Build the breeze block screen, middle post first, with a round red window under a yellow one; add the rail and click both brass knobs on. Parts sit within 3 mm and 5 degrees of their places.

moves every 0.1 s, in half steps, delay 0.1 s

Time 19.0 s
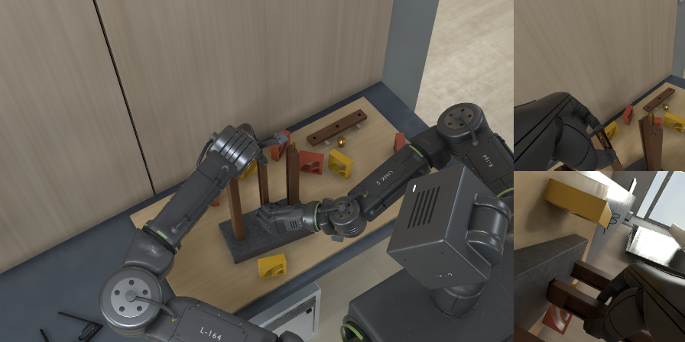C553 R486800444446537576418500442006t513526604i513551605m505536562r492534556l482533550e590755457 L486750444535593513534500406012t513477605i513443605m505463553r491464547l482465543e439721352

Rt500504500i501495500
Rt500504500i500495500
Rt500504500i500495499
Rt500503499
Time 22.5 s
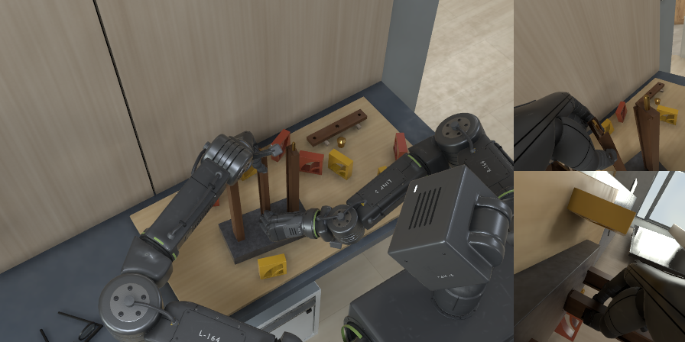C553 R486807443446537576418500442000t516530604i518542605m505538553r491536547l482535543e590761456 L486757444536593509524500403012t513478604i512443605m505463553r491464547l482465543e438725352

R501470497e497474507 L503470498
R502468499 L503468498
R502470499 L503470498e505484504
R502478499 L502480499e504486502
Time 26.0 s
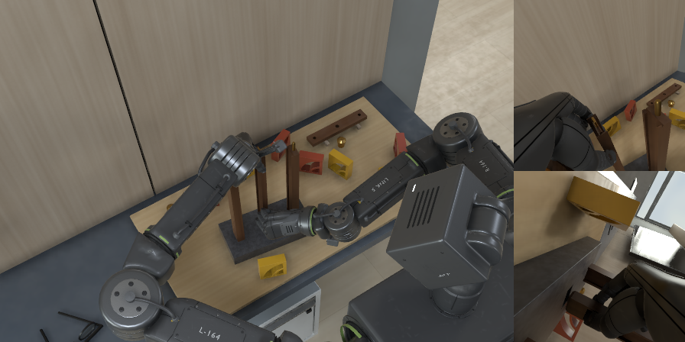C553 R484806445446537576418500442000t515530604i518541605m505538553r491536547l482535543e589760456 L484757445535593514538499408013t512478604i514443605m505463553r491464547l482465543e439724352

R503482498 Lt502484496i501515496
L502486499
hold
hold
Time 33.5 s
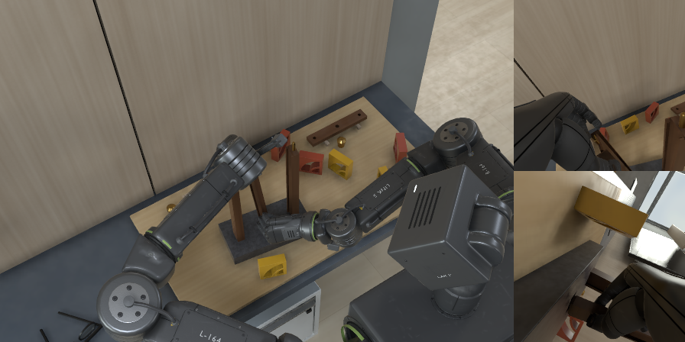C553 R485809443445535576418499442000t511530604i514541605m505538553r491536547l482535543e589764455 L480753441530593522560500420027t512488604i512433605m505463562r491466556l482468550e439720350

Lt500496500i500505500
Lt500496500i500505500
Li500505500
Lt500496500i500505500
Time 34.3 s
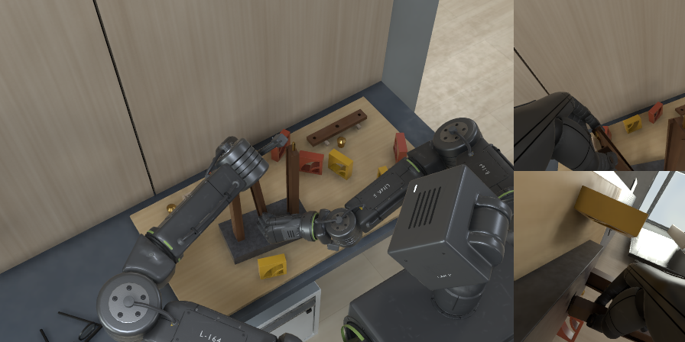C553 R484809443445534576418499442000t511530604i514541605m505538553r491536547l482535543e589764455 L479753441529593523562500422015t512481604i513443605m505463562r491466556l482468550e439720350

Lt501491498i501508497m500500498r500500498l500500498
Lt502484496i502512496m500500497
Lt501484496i502513496r500500497l501500498
Lm500500497l501500498
Li502514496r500500498
Lm500500497r500500498l500500498
Rt505514496 Lr500500498l500500498
hold
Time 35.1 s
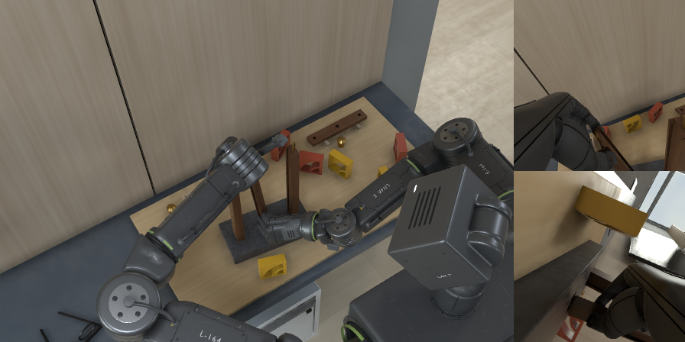C553 R484809443445534576418499442000t511530604i514541605m505538553r491536547l482535543e589764455 L479753441529593523562500422013t512480604i513446605m505463557r492467551l482467546e439720350

Lm500500498r500500498l500499498
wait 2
Rt502507498i501493497 Lm500499498r500499499l500499499
R503502501t500499500i500499500
R502500499i500501500
Rt501498500i500501500
R500498500t501498500i500502500 Lr500499499l500499499
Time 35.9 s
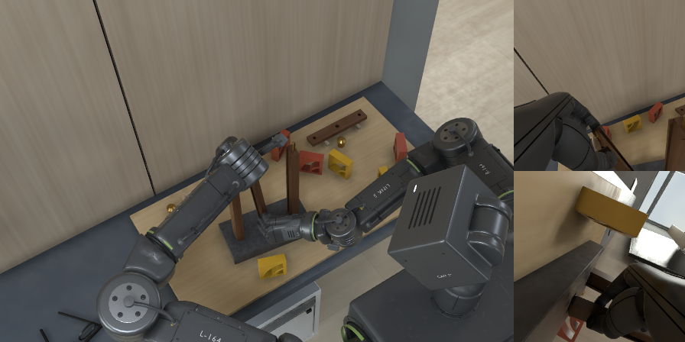C553 R485809443445535576418499442000t510529605i514542605m505538553r491536547l482535543e589764455 L479753441529593523562500422013t512480604i513446605m505462553r492466548l482466544e439720350

Rt501497500i500503500 L502498499
R502496499t501492500i499512500m500500502r500500502l500500502 L502494499
R502496499t501488500i498520499m500499506r500499503l500499502 L502488499
Rt501491500i498516500m500500504r500499506l501498505 L508488502499508503500t502485496r499499499
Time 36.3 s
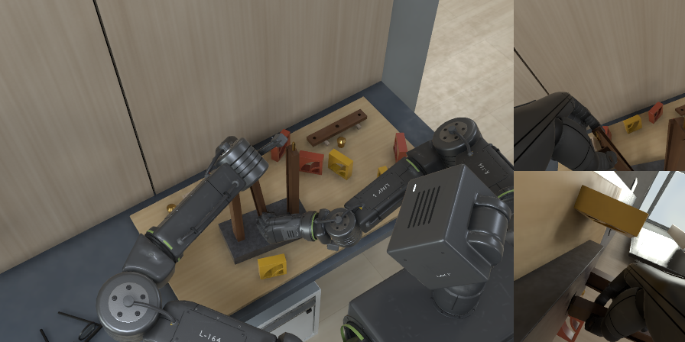C553 R484809443446535576418499442003t511526605i514545605m505538553r491536547l482535543e589764455 L479753441529593523562500422013t512480604i513446605m505462553r492465548l482465543e439720350

R502496499t501496499i499508500m500500502r500499505l500499503 L516490506497516507500
R502490499t501500500i500501501m500500504r500500503l500500502 L521494510495522508500
R502484499r500500502l500500501 L524496511494522509500
R503478498496508498500m500500504l500500501 L524498511495524508500
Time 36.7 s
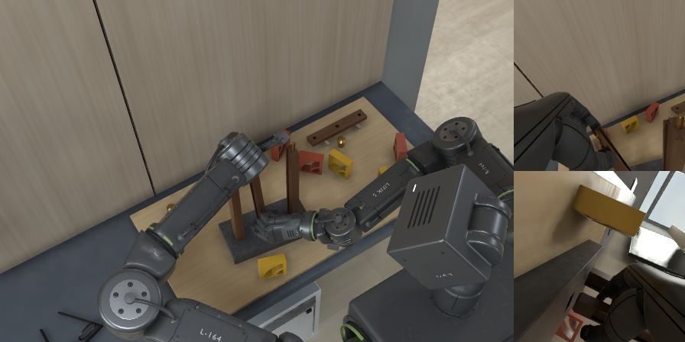C553 R484808443446535576418499442020t512517604i512562605m505537558r492534553l482533547e589763455 L481751442528594520557500418013t512480604i513445605m505462553r491464547l481465543e439719351

R503474498495516496500l500500501 L523498509495524508500
R505472497491522494500r500500501l501500501 L523498509497524509500
R505472497491524494500l501500501 L520496509497520509500
R507474496491524494500 L515496505497514507500
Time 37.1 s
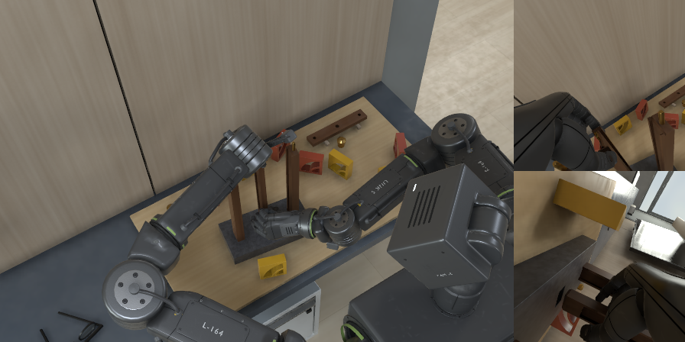C553 R485804443452538579415499448020t512517605i512562606m505537562r492534554l482533549e587761455 L484751444526596513545500411013t512480604i513445605m505462553r491464547l481465543e441719354

R507474496491524494500r500499501l500500501e473482499
R505480497 L504498499
R503490498496510498500
R502496499
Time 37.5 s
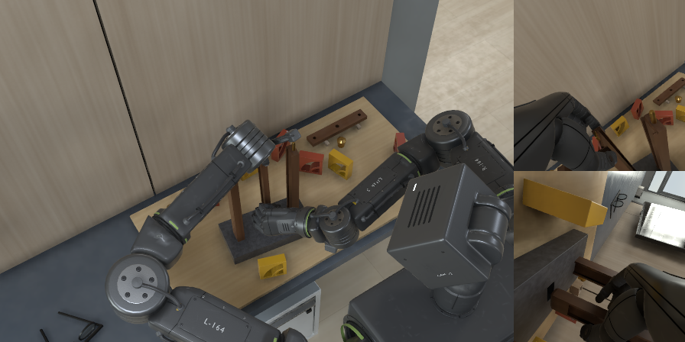C553 R486800443464543582409500460020t512517605i512562606m505537562r492534556l482533550e584758455 L486751444524596511539500408013t513480604i513445605m505462553r491464547l481465543e441718356

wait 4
L501498497
L502496496
hold
hold
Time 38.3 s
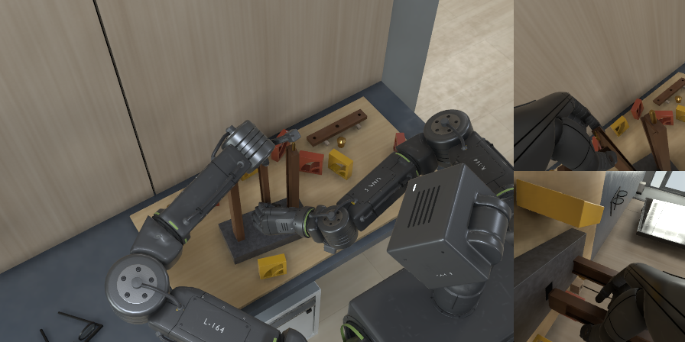C553 R486800443465544583408500461020t512517605i512562606m505537562r492533556l482533550e583758455 L486751444524596511539500408013t513480604i513445605m505462553r491464547l481465543e441718356

hold
hold
Rt500506500i500494500 L502498499500502500500
L502498499500504500500
Rt500506500i500493500
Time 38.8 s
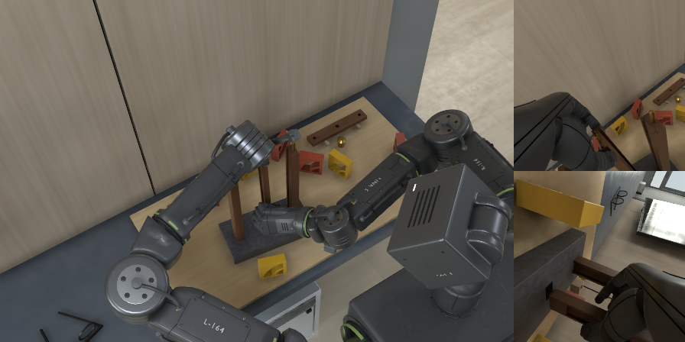C553 R486800443465544583408500461016t512520605i512559606m505537562r492533556l482533550e583758455 L486751444524596511539500408013t513480604i513445605m505462553r491464547l481465543e441718356

Rt500505500i500493500
Rt500505500i501493500
Rt500506500i501493500
Rt500506500i501493500
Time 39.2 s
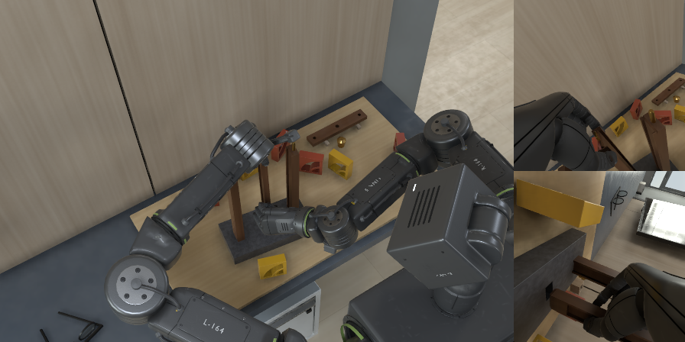C553 R486800443465544583408500461005t513526605i513551606m505537562r492533556l482533550e583758455 L486751444524596510538500407013t513480604i513445605m505462553r491464547l481465543e441718356

Rt500506500i501493500
Rt500506499i501494499
Ri500497499
Rt501509497i501492497m500500499r500500499
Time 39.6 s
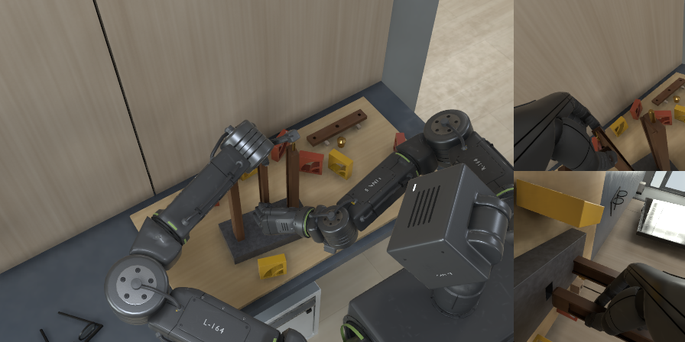C553 R486800443465544583408500461000t512530605i514545606m505537562r492533556l482533550e583758455 L486751444524596510538500407013t513480604i513445605m505462553r491464547l481465543e441718356

Rt501515495i502487495m500500497r500500498l500500498 Lt500485497
Rt502519493i503485494r500500497l501500498
Rt502519493m500500497
R501500497i502488495m500500497r500500498l501501498 L503500498500502500500
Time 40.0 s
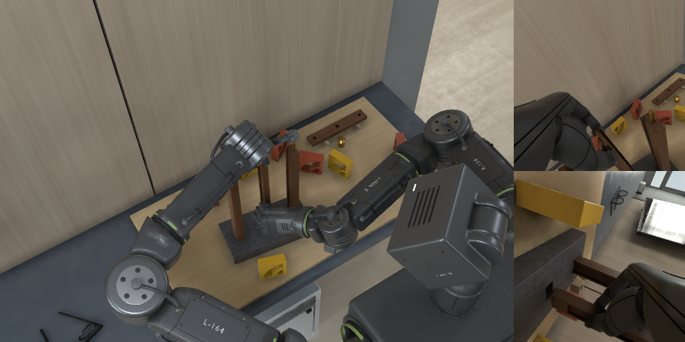C553 R486800443465544583408500461000t512529605i514542605m505537560r492533553l482533548e583758455 L486751444524596510538500408013t514480605i513445605m505462553r491464547l481465543e441718356

R501502497500504500500r500500498 L503502498500504500500
R499504496500506500500 L503504498498508501500
R498506497499508503500m500500497r500500498l500500498 L502504499498508501500t498485496
L502504499498508501500
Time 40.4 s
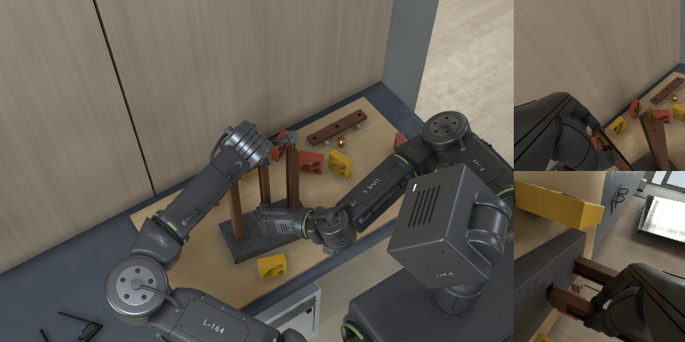C553 R486801443467544583407500463000t514529605i520541605m505537557r492533551l483534546e582759455 L486751444524597509536500407013t514480605i513445605m505462553r491464547l481465543e441719356

Rt502520493r500500498l500500498
Ri496488494m500500498r500501498l500500498
hold
hold
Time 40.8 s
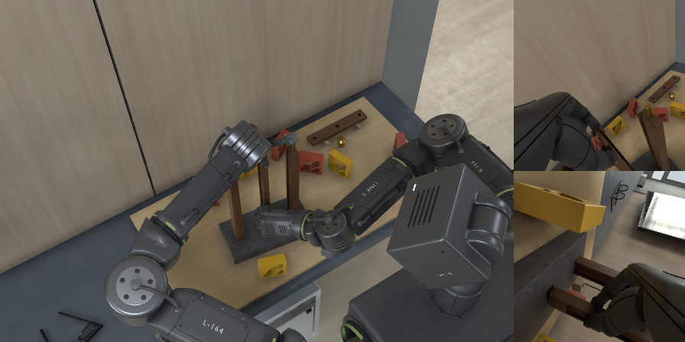C553 R486801443468544584406499465000t514529605i519541605m506537554r492534549l482534544e581760454 L486752444524597508533500406013t514480605i513445605m505462553r491464547l481465543e441719356

R502500499500504500500t504520493i499489495m500501499r500501499l500501499 L501498497500504500500
R499500498500506500500 L501498497500506500500
R499498498500508500500 L502498499500508500500e499496496
R499498498500508500500i502491496r499501499 L502500499501510502500e501496497
R499502498500506500500 L502502499
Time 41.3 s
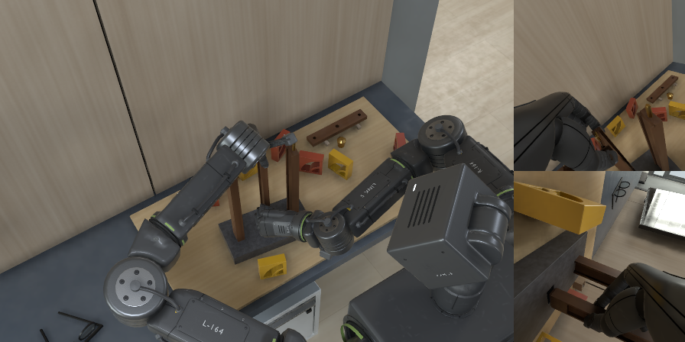C553 R485801443471544585405499468000t513529605i514541605m505538552r492535548l482535543e580761454 L486752444525597508531500405013t513480605i513445605m505462553r491464547l481465543e441719355

R502506499 L502506499
R502510499t503518493i501486494 L503508498
R503510501 L503510498
R502512499 L503512498
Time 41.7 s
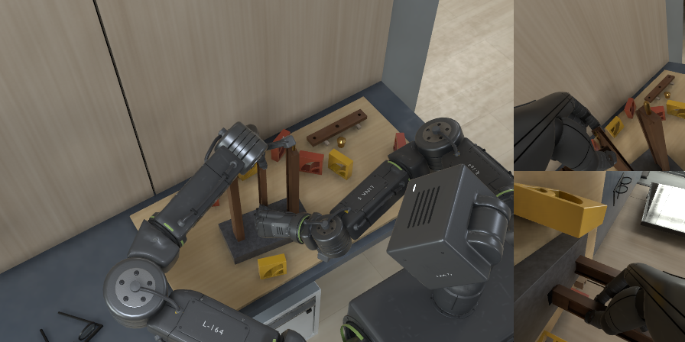C553 R485802443473544586404499471000t514532605i515544606m505538552r491536547l482535543e579762453 L486753444524597507528500404013t512479605i513445605m505462553r491464547l481465543e441719355

R503512501 L502514499
R501512502
hold
hold
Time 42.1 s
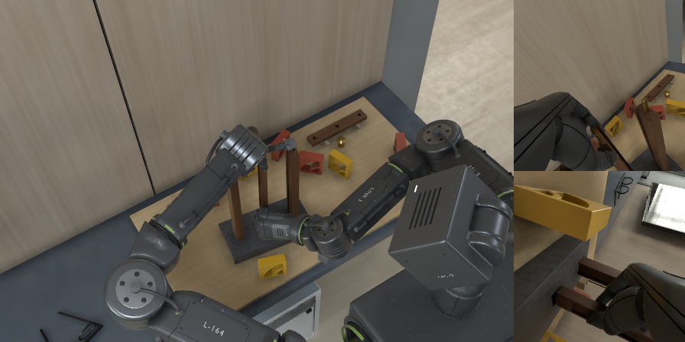C553 R485803443473544586404499471000t513533604i514545606m506538552r491536547l482535543e579763453 L486754444524597507528500404013t511479604i513445605m505462553r491464547l481465543e441720355

hold
R502500499t502508497i501492497
Rt500499500i500499500 L500502500
Ri500501500
Rt500499500i500501500
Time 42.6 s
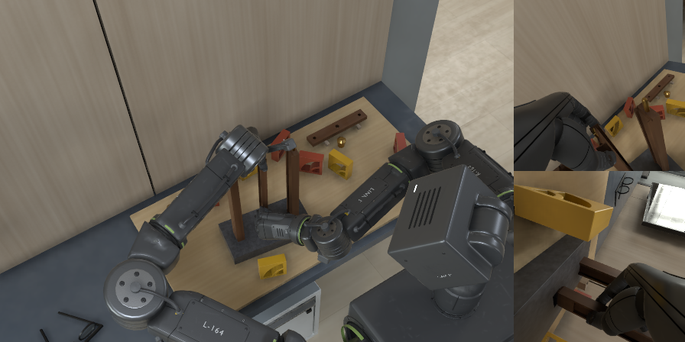C553 R485804443473544586404499471000t513533604i514545606m506538552r491536547l482535543e579763453 L486754444524597507528500404013t511479604i513445605m505462553r491464547l481465543e441720355

Rt500498500i500501499
Rt501498500i500502500
R503498501t501492499i499510498m500499504r500500502l500499503
R503496501t500488500i499517497m500498506r500499503
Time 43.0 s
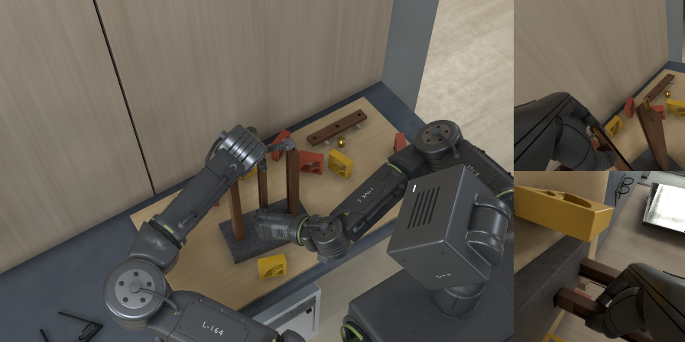C553 R485804443473544586404499471001t513529605i513547607m506538553r491536547l482535543e579763453 L486754444524597507528500404013t512479604i513445605m505462553r491464547l481465543e441720355

R504492499t500491500i500514497m500499506r501498504l500499505 L504500499
R504488499i500507500r500499505 L503496501
R504486499t500499500i500500501m500500504 L503494501
R506486501r500501503l500500501 L502492499
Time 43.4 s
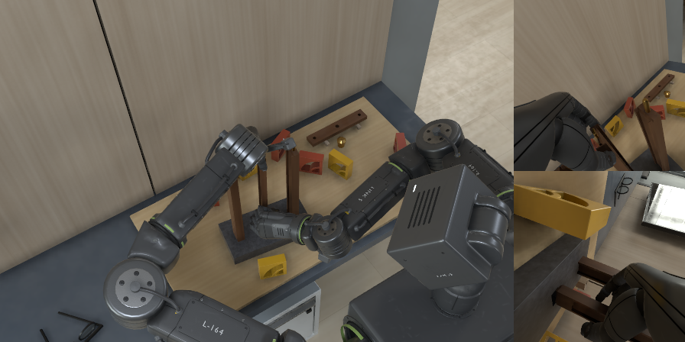C553 R486803443473544586404499470017t513519604i513562604m506537559r492534552l481534547e579762453 L486754444524597507528500404013t511479604i513445605m505462553r491464547l481465543e441720355

R504488499r500500502l501500501
hold
Lt503486496
Rl500500501
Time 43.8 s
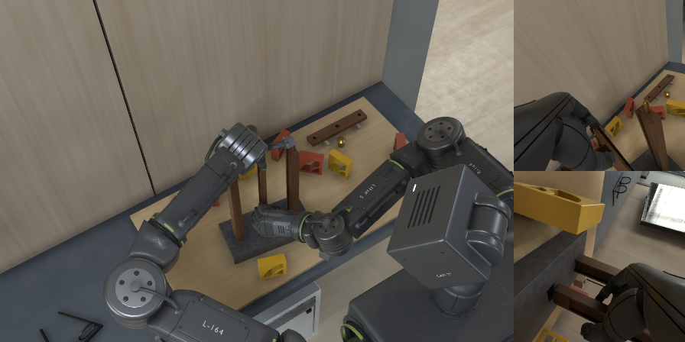C553 R486801443473544586404499470017t513519604i513560605m506536562r491534555l482534549e580761453 L486753444524597507528500404013t510479604i513445605m505462553r491464547l481465543e441719355

hold
R503500498
Rl500499501 L503500501500498500500
L504500499500494500500
L504500499500490500500
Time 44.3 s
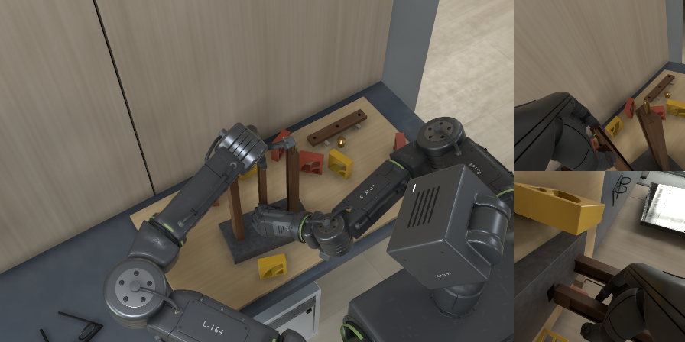C553 R486801443473544586404499470017t513519604i513560605m506536562r491534555l482533550e580761453 L486753444524597507528500404013t511480604i513445605m505462553r491464547l481465543e441719355

L506498498500488500500
L506498498500486500500
L506498501500486500500
L506498501500488500500
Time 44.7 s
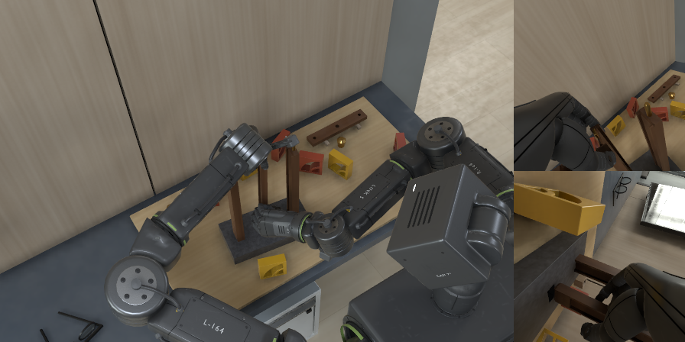C553 R486801443473544586404499470017t513519604i513560605m506536562r491534555l482533550e580761453 L486754444524597509534500406013t511480604i513445605m505462553r491464547l481465543e441719356

hold
hold
hold
hold
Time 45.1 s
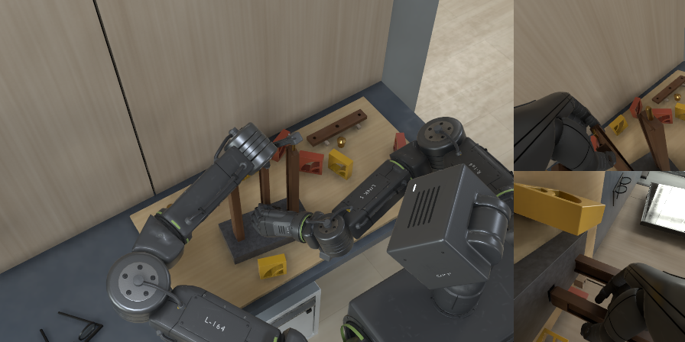C553 R486801443473544586404499470017t513519604i513560605m506536562r491534555l482533550e580761453 L487753445524597510539500408013t511480604i513445605m505462553r491464547l481465543e442718357

Lt503485496i502514496
L503498498500502500500
hold
L503500498
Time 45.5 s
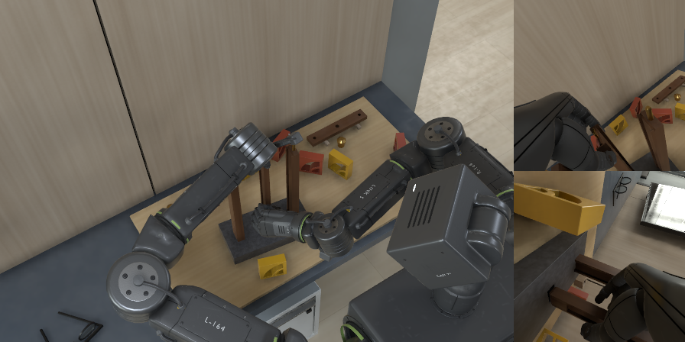C553 R486801443473544586404499470017t513519604i513560605m506536562r491534555l482533550e580761453 L487753445523597510539500408013t512480604i512445605m505462553r491464547l481465543e442718357

L504502499
L504504499
L503504498
L503504498
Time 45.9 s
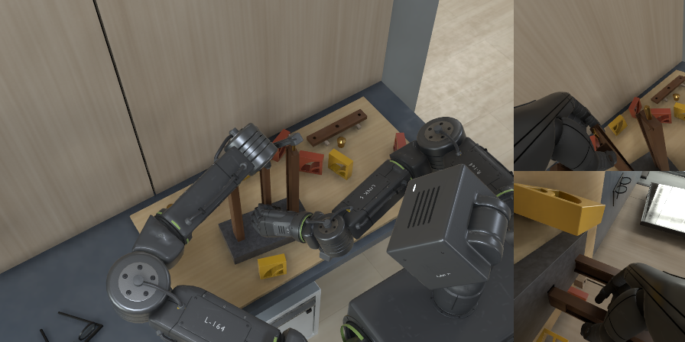C553 R486801443473544586404499470017t513519604i513560605m506536562r491534555l482533550e580761453 L487754445524597510538500408013t512480604i512445605m505462553r491464547l481465543e442718357

L502504499
L502506499
L502508499
L502510499
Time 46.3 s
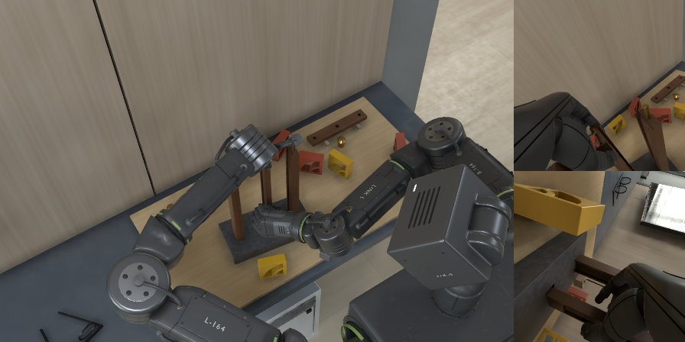C553 R486801443473544586404499470017t513519604i513560605m506536562r491534555l482533550e580761453 L487754445524597510538500408013t513479604i512445605m505462553r491464547l481465543e442719357

hold
hold
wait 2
R502500496500496500500 L502502499
R506500494500492500500 L502498499
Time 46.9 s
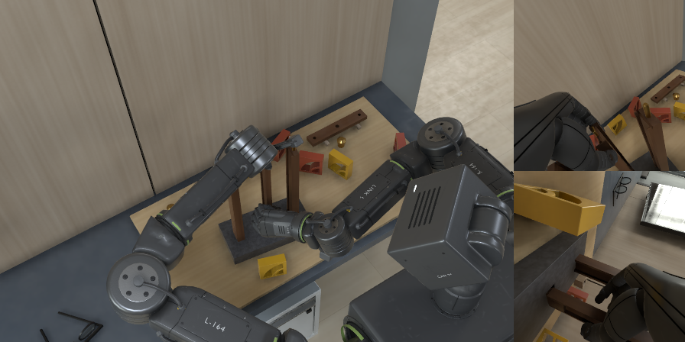C553 R486801443473544586404499470017t513519604i513560605m506536562r491534555l482533550e580761453 L487755445524597510538500408013t514479604i512445605m505462553r491464547l481465543e442719357

R508500490502490499500e509488506 L502494499
R510500489502488499500 L502492499
R510500489502488499500 Lt500486496
R508502490500488500500t500503500i500499500 L499494496
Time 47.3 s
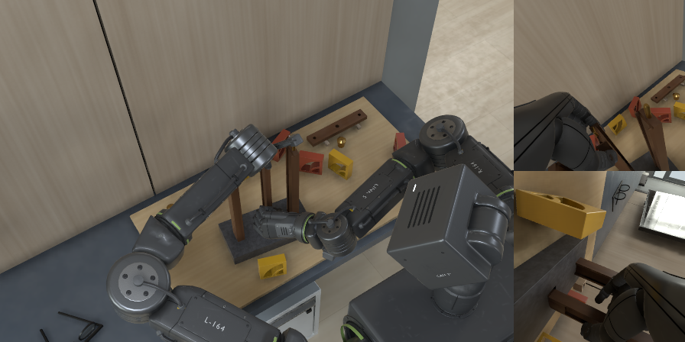C553 R487801442469544584406500466017t513519604i513560605m506536562r491534555l482533550e581760454 L487755445524597510538500408013t513479604i512445605m505462553r491464547l481465543e442719357

Rt500505500i500496500 L498496494
R504500495500496500500t500505500
Rt500504500i500496500 L499498496
Rt500503500i500497500
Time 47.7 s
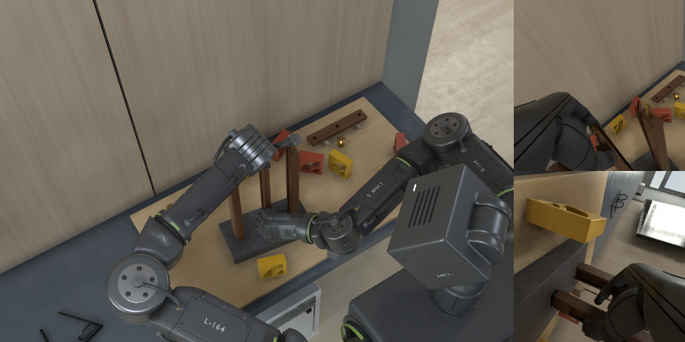C553 R487802440465544583408500461011t513523604i513557605m506536562r491534555l482533550e583760455 L487754444524597510538500408013t513479604i512445605m505462553r491464547l481465543e441719356

Ri500496500
Ri500499500
Rt500506498i500495499r500500499l501500499
Rt500501500i499500500r500500501l501500500
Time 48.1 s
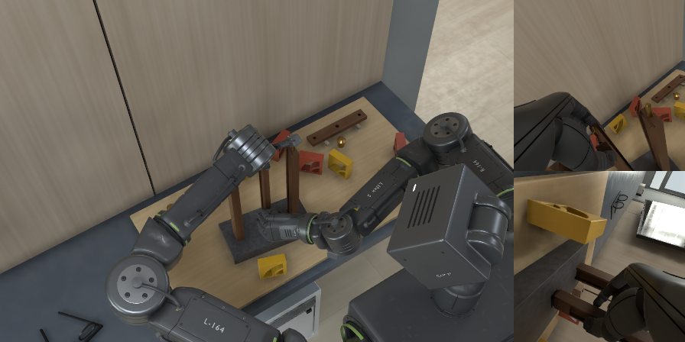C553 R488802440465544583408500461007t513526605i513554605m506536562r491534555l482533550e583760455 L487754444524597510538500408013t513479604i512445605m505462553r491464547l481465543e441719356

Rt500505499i500495499r500500499l500500499
Rt501509497i502491497m500500498r500500498l500500498
Rt500499500i500500501m500500501r500500501l500501500
Rt499494502i499504502r500500501l500500501
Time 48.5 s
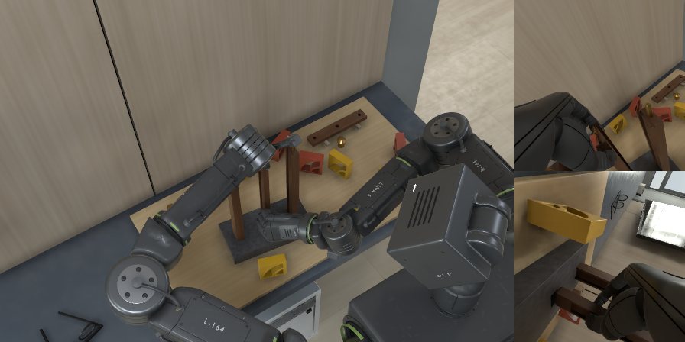C553 R488802440465544583408500461000t513532603i514548604m506536561r491534554l482533549e583760455 L486754444524597510538500408013t513479604i512445605m505462553r491464547l481465543e441719356

Rt499493502i499505502
hold
Rt500495500i500505500
R499498498
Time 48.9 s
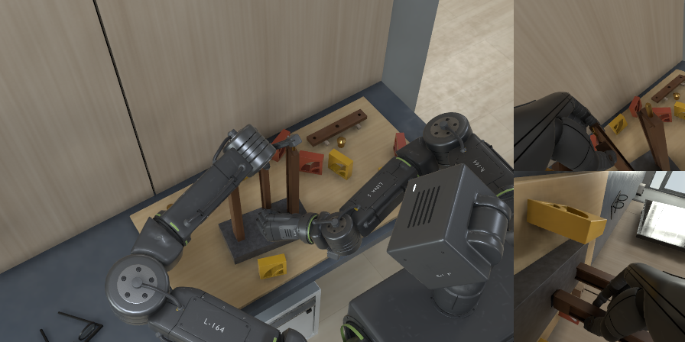C553 R488802440465544583408500461006t512526605i513553606m506536563r492534555l482533550e583760455 L486754444524597510538500408013t512479604i512444605m505462553r491464547l481465543e441719356

L503498501
R496498498
L504500499
R498500497 L504500499
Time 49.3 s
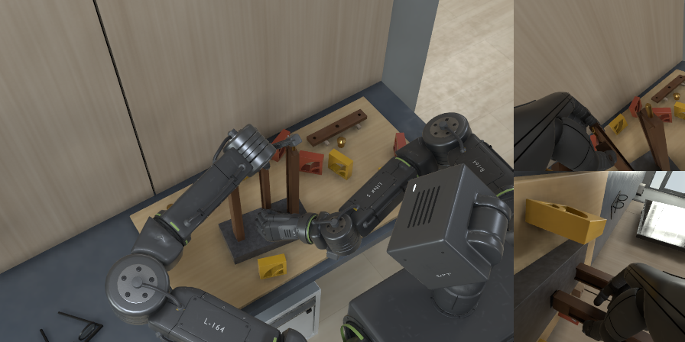C553 R487802440465544583408500461012t512522605i513557606m506536563r492534555l482533550e583760455 L487754444524597510538500408013t512479604i512444605m505462553r491464547l481465543e441719356

L506500498
L506498501
hold
Lt500487497i503515495
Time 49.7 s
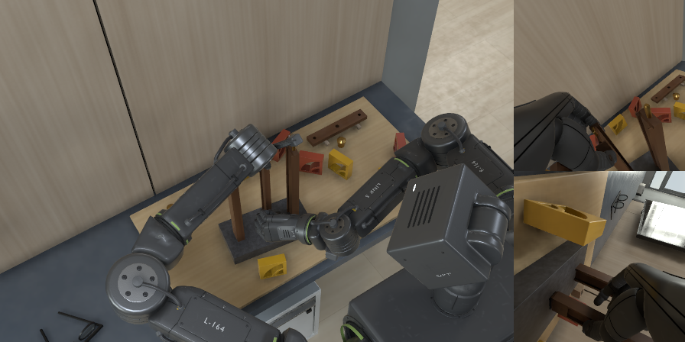C553 R487802440465544583408500461012t512522605i513557606m506536563r492534555l482533550e582760454 L487754444524597510538500408013t512479604i512444605m505462553r491464547l481465543e442719357

hold
hold
hold
hold
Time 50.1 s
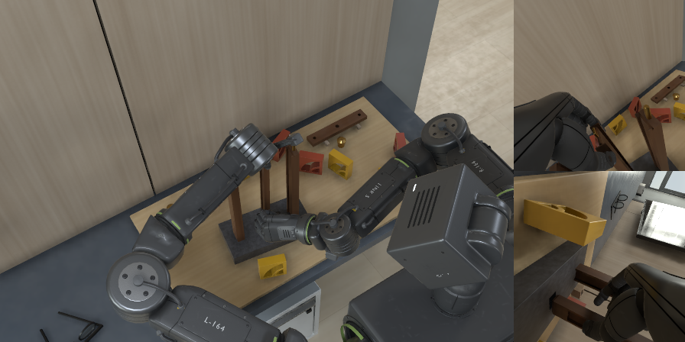C553 R487802440465544583408500461012t512522605i513557606m506536563r492534555l482533550e582760454 L487754445524597510538500408013t511480604i514445605m505462553r491464547l481465543e442719357

Lt502485496i501514496
L502500499500498500500
L502502499
L502506499
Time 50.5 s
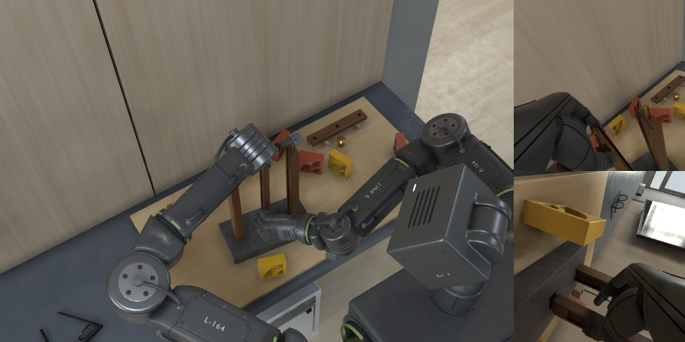C553 R487802440465544583408500461012t512522605i513557606m506536563r492534555l482533550e582760454 L487754445524597510538500408013t511479604i513445605m505462553r491464547l481465543e442719357

L502506499
L502506499
L502506499
L503506498
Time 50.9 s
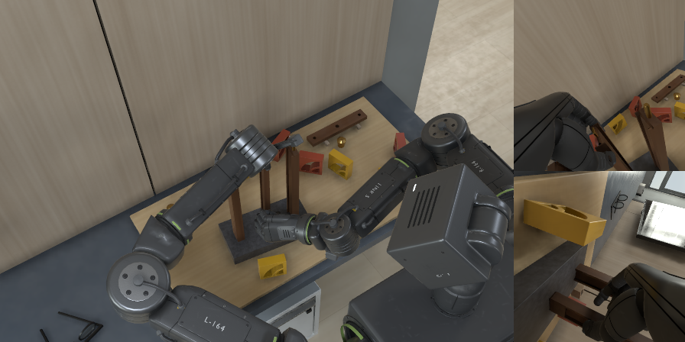C553 R487802440465544583408500461012t512522605i513557606m506536563r492534555l482533550e582760454 L487755445524597510539500408013t511479604i513445605m505462553r491464547l481465543e442719357

hold
L502502499
hold
L502500499
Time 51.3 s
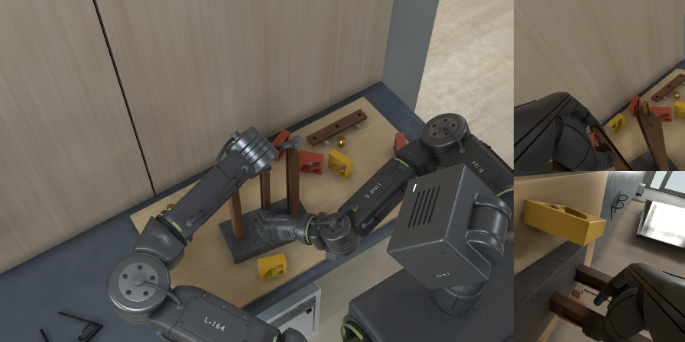C553 R487802440465544583408500461012t512522605i513557606m506536563r492534555l482533550e582760454 L487756445524597510539500408013t511479604i512445605m505462553r491464547l481465543e441720357

hold
Lt503486496
Rt500495500i499504500 L501500497
R503498498t500494500i499506500 L498504497
R506498498i500505500 L497510495
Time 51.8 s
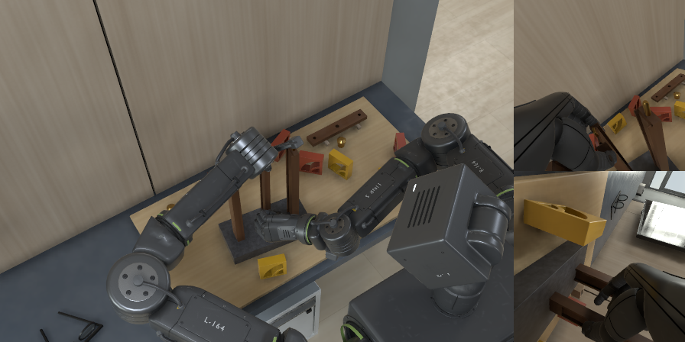C553 R487802440465544583408500461016t512520605i513559606m506536563r492534555l482533550e582760454 L487756445524597510539500408013t512479604i512445605m505462553r491464547l481465543e441720357

R508498497 L497514495
R508498497 L499520496
L501522497
L502520499
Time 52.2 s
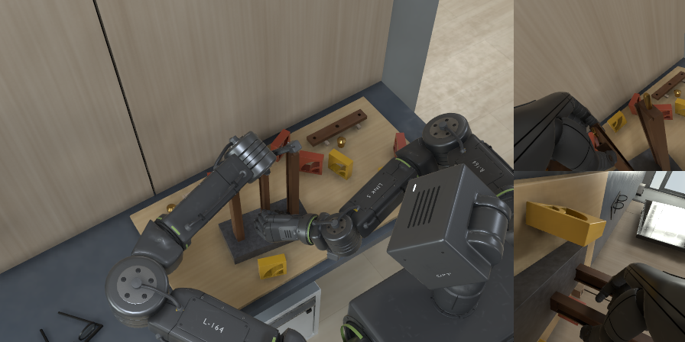C553 R488802440465544583408500461021t512516605i513563606m506536563r492534555l482533550e583760454 L486759444524597510539500408013t513479604i512445605m505462553r491464547l481465543e441721356

hold
hold
hold
R510494479 Lt501489498i502511497
R519488459 L502498499t500496499i500504499
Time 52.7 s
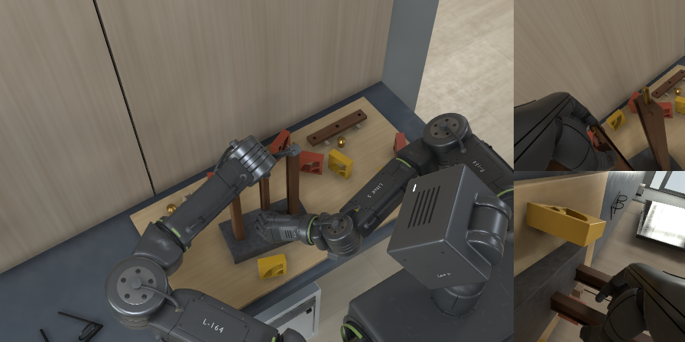C553 R488802440465544583408500461021t512516605i513563606m506536563r492534555l482533550e583760455 L486761444524597510539500408013t513479604i512445605m505462553r491464547l481465543e441722357

R524482446 Lt500501500i500499500
R524482446e489502498 L502492499t500501500i500499500
R518486462 L502468499t500502500i500498500e504482499
L502438499499502503500t501500500i500501500e509466499
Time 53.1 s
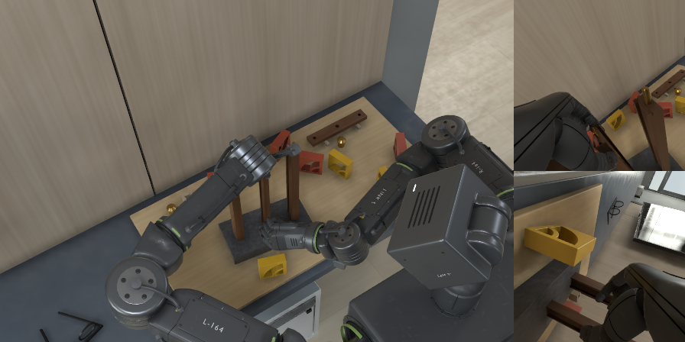C553 R491800432465544583408500461021t512516605i513563606m506536563r492534555l482533550e582761454 L486761444524597510539500408016t512481604i512443606m505462553r491464547l481465543e441722357

L496424505497512507500t500503500i500497500
L492426513495526510500t500505500i500494500m500501504r500500501l500501501
L485440521495536515500t500504500m500501506r500502505l501502503
L483454525495542518500t500501500m500501506r500501504l501502505
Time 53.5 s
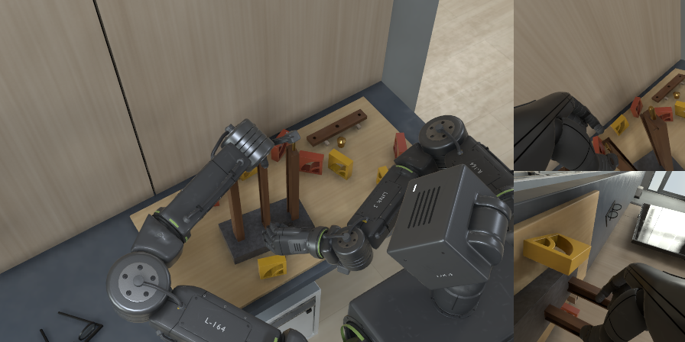C553 R492799430465544583408500461021t512516605i513563606m506536563r492534555l482533550e581761454 L485750445521597507534500406020t512484604i512440606m505463554r491464547l481465543e442717357

L480460528496544519500m500500505r500501506l500501503
L480464525496546519500m500500504
L480464525497546521500r500500503l500500501
L482464524500546522500
